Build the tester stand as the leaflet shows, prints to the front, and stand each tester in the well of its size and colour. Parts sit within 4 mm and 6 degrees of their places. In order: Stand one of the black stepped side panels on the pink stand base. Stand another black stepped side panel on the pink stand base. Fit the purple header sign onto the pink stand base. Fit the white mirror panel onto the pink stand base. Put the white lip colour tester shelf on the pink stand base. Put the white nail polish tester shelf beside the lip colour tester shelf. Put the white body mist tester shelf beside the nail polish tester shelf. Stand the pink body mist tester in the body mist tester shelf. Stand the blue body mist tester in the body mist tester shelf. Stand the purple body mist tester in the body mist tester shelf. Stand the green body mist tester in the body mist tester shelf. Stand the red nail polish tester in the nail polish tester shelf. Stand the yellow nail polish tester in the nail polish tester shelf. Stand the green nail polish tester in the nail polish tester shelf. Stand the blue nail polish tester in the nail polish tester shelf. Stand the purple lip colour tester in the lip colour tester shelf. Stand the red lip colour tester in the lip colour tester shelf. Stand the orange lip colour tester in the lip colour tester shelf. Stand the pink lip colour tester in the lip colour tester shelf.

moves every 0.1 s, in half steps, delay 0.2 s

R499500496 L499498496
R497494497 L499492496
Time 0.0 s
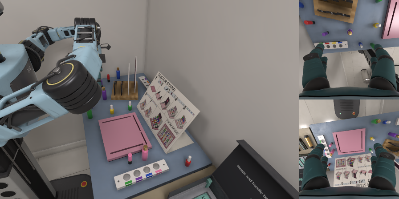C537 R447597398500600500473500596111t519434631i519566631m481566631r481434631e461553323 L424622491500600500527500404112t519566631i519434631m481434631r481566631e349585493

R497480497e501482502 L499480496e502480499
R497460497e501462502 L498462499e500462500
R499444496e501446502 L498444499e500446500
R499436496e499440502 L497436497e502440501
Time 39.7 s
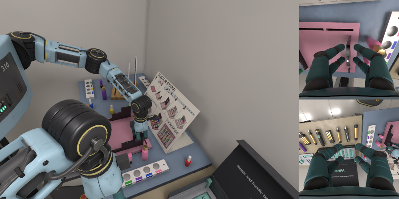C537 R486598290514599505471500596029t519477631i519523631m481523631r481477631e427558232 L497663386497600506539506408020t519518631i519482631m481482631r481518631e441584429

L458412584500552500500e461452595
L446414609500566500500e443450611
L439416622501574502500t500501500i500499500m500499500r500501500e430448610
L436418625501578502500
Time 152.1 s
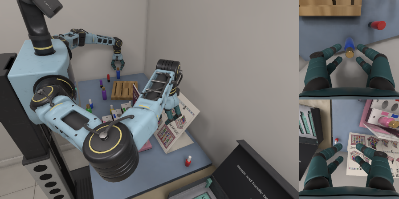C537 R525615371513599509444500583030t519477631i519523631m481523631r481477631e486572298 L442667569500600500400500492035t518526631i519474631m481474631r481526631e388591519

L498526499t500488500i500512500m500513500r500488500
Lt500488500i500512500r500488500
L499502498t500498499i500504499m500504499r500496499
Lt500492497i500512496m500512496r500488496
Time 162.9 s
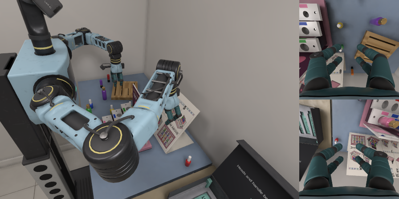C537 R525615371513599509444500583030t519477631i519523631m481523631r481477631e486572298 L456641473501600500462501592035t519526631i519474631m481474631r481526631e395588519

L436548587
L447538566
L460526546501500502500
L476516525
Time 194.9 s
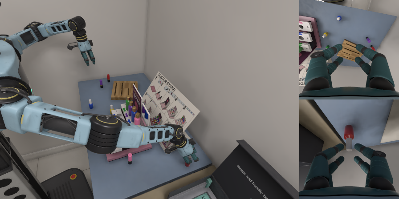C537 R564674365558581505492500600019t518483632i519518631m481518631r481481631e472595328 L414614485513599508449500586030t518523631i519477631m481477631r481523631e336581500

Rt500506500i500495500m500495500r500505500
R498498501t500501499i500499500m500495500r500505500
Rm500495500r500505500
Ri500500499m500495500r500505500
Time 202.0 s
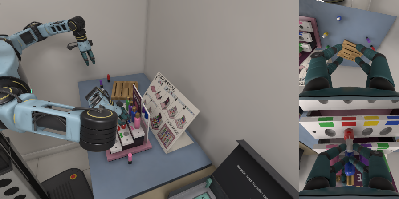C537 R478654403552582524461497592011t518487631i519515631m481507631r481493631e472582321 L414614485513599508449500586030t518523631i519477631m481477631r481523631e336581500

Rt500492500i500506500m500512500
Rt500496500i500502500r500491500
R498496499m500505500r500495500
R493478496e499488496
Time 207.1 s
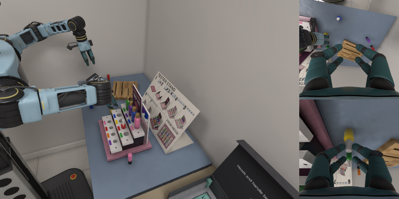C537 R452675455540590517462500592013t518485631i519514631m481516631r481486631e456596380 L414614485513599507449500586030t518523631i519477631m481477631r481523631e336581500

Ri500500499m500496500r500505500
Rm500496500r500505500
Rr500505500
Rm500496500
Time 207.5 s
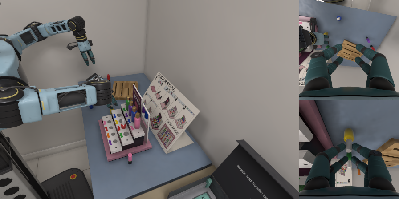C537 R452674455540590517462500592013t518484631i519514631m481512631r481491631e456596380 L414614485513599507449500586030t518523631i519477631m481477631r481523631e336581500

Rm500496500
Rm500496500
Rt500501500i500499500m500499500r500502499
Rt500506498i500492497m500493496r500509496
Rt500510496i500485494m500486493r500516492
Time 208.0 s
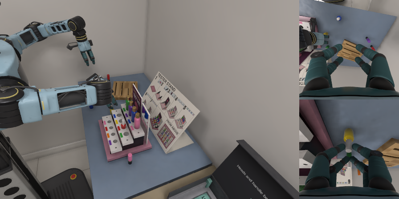C537 R452674455540590517462500592013t518484631i519514631m481508631r481494632e456596380 L414614485513599507449500586030t518523631i519477631m481477631r481523631e336581500

R499496496t500512495i500482492m500483491r500519490
R498476494
R495454489
R484430469499500498500e521458484
R471418446498500499500e528446474
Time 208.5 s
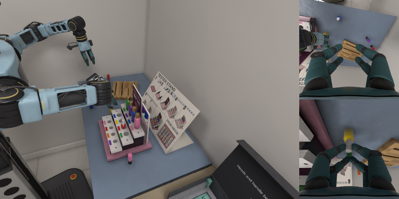C537 R452674455540590517462500592009t518487630i519512630m481507631r481496631e457596379 L414614485513599507449500586030t518523631i519477631m481477631r481523631e336581500

R464412419496500499500e535444460
R461412399493500498500
R469416382493502498500
R487424373491502496500
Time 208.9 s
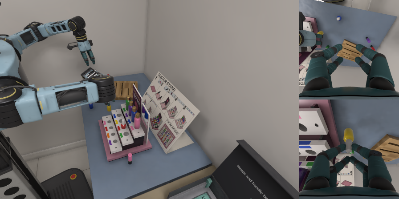C537 R449661448541590516461501592009t518487630i519512630m481507631r481496631e461588375 L414615485513599507449501586030t518523631i519477631m481477631r481523631e336582500

R520440375489502497500
R556456384489500497500
R592470409489502497500e529472393
R615480436e519480402
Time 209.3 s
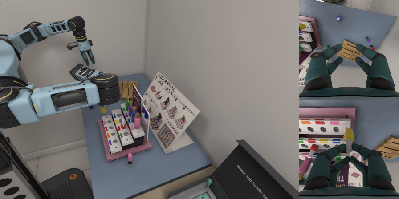C537 R447647426543590513461505592009t518487630i519512630m481507631r481496631e470579357 L414614485513599507449501586030t518523631i519477631m481477631r481523631e336581500

R619492464493502498500e511486425
R607504482
R575518493
R545526496498500499500
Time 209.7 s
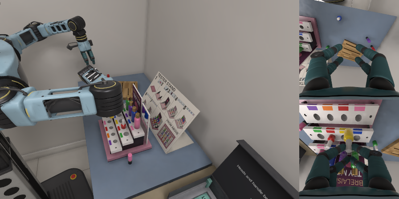C537 R463644416543590509462509592009t518487630i519512630m481507631r481496631e473576345 L414614485513599507449500586030t518523631i519477631m481477631r481523631e336581500

R520522497
R506512498
hold
hold
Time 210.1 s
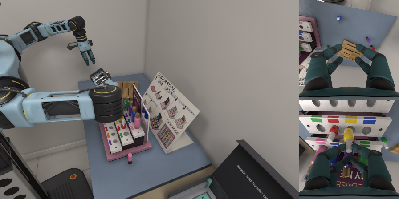C537 R473648415544590507462511592009t518487630i519512630m481507631r481496631e473578341 L414614485513599507449500586030t518523631i519477631m481477631r481523631e336582500

hold
hold
hold
R498498499
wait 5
R500502500
R502506499502500501500
R502510499503500503500
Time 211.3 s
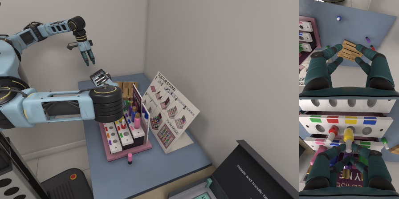C537 R473648416544590507462511592009t518487630i519512630m481507631r481496631e473578342 L414614485513599507449500586030t518523631i519477631m481477631r481523631e336582500

R501512498
R498510501
R497506505
R495504505502500501500
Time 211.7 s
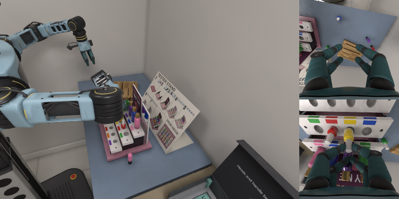C537 R474650416543590508462510592009t518487630i519512630m481507631r481496631e473579341 L414614485513599507449500586030t518523631i519477631m481477631r481523631e336582500

R495504505504500501500
R496506499507500502500
R498508494509500504500
R501510489509500504500
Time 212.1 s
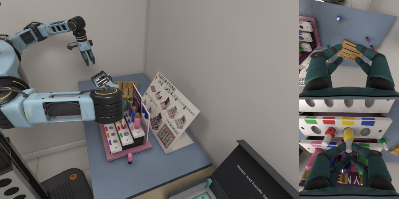C537 R473651417542590509462508592009t518487630i519512630m481507631r481496631e473579342 L414614485513599507449500586030t518523631i519477631m481477631r481523631e336582500

R503510489509500504500
R503510489509500504500
R501510489509500504500
R502508491507500502500
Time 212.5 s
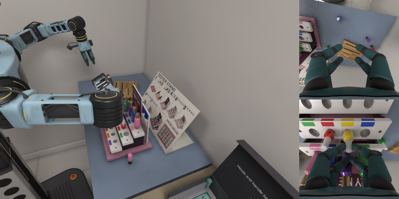C537 R474653416540590514462502592009t518487630i519512630m481507631r481496631e473581338 L414614485513599507449500586030t518523631i519477631m481477631r481523631e336582500

hold
R499502496502500501500
hold
Rt500509497i500483492
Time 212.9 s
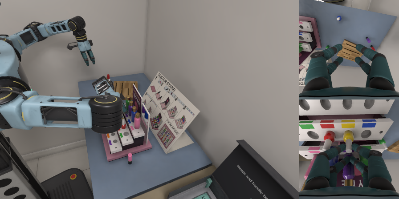C537 R474654415539590517462499592009t518487630i519512630m481507631r481496631e473582335 L414614485513599507449500586030t518523631i519477631m481477631r481523631e336582500

hold
Rt500507498i500487494m500487494r500513493
Rt500503499i500496498m500496498r500504498
Rt500499500i500501500m500501500r500499500
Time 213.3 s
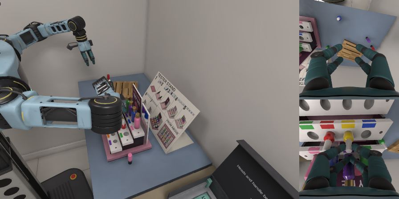C537 R474654415539591518462498592009t518487630i519512630m481507631r481496631e473582335 L414614485513599507449500586030t518523631i519477631m481477631r481523631e336582500

Rt500497500i500503500m500503500r500497500
Rt500495500i500505500m500505500r500495500
Rt500491500i500509500m500511500r500485500
Rt500494500i500506500
Rt500498500m500508500
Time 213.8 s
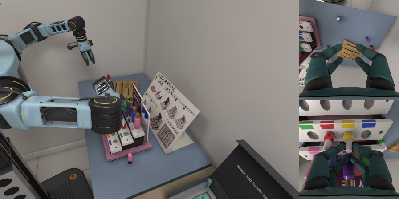C537 R474655415539591518462498592017t518483631i519516631m481511631r481492631e473582335 L414614485513599507449500586030t518523631i519477631m481477631r481523631e336582500

R499494496
R495474495
R486454495
R469446502500496500500
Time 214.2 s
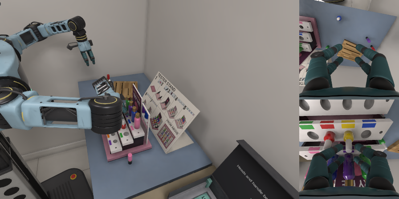C537 R474654415539590518462498592025t518479631i519521631m481520631r481480631e473582335 L414614485513599507449500586030t518523631i519477631m481477631r481523631e336582500

R455450516499490498500e498474525
R439472551499482498500e497482565
R432492588499478498500t500499501i500501501m500502500r500498500e493492599
R441506621498474499500
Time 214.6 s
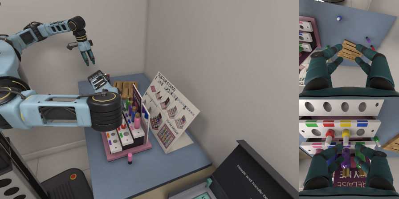C537 R469646416538590519459498591025t518479631i519521631m481520631r481480631e473579335 L414614485513599508449500586030t518523631i519477631m481477631r481523631e336581500

R457510642500474500500
R480514650500474500500
R502522648502476499500
R535538631502478499500
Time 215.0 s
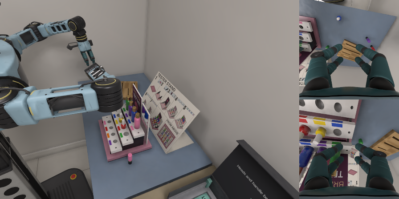C537 R460647437536590523446500584027t518478631i519522631m481522631r481478631e471578353 L414614485513599508449500586030t518523631i519477631m481477631r481523631e336581500

R564556609504482499500e463544572
R580568576504488499500e470548549
R583570548503492497500e474544536
R565562526
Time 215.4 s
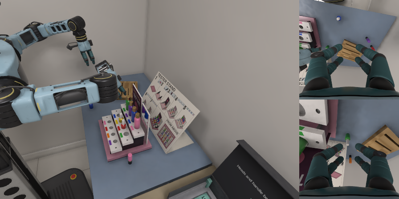C537 R466654459533591526437500578027t518478631i519522632m481522631r481478631e464584370 L414614485513599508449500586030t518523631i519477631m481477631r481523631e336581500

R545550515
R524532506
hold
hold
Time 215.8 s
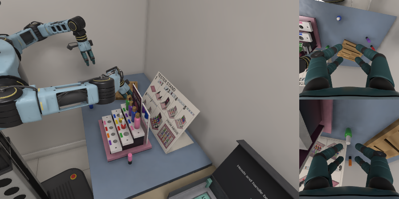C537 R476664465533590528435500576027t518478631i519522632m481522631r481478631e460590376 L414614485513599507449500586030t518523631i519477631m481477631r481523631e336581500

hold
hold
hold
hold
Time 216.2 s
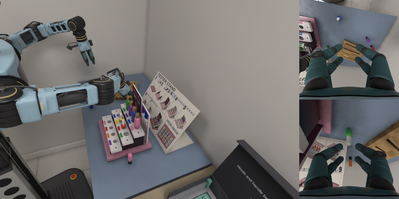C537 R477665465533590528435500576027t518478631i519522632m481522631r481478631e460592376 L414614485513599507449500586030t518523631i519477631m481477631r481523631e335581500

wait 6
R507518502
R515536509
R520548511
R518546512t500506500i500494500m500495500r500505500
R512532507502500499500
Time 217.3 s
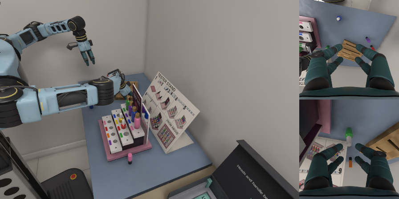C537 R479669466533590528435500576027t518478631i519522632m481522631r481478631e458595378 L414614485513599507449500586030t518523631i519477631m481477631r481523631e336581500

Rt500506500i500494500r500505500
Rt500506500i500494500m500495500r500505500
Rt500506500i500494500m500495500r500505500
Rt500506500i500494500m500495500r500505500
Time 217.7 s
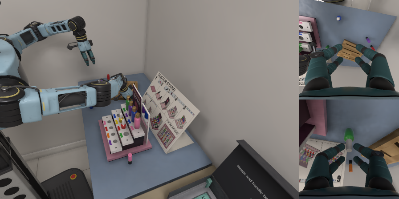C537 R481674468533590528435500576016t518484632i519516632m481518631r481482631e455598380 L414614485513599507449500586030t518523631i519477631m481477631r481523631e336581500

Rt500501499i500499499m500495500r500505500
Rm500495500r500505500
Rm500495500r500505500
Rm500495500r500505500
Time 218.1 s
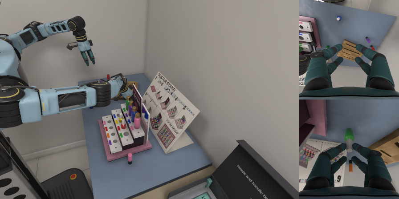C537 R481674468533590529435500576011t518487632i519515632m481513631r481487631e455598380 L414614485513599507449500586030t518523631i519477631m481477631r481523631e336581500

Rm500495500r500505500
Rm500495500r500505500
Rt500504498i500493497m500495497r500506497
Rt500509497i500486495m500489494r500512494
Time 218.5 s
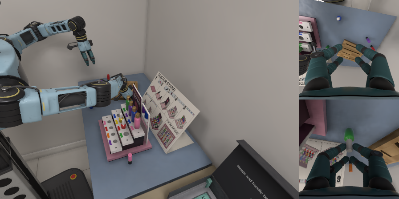C537 R481674468533590529435500576012t518487631i519515631m481508631r481492631e455598380 L414614485513599507449500586030t518523631i519477631m481477631r481523631e336581500

R499494496t500512495i500481492m500484491r500517490
R499476496
R494450493
R480420489500502500500
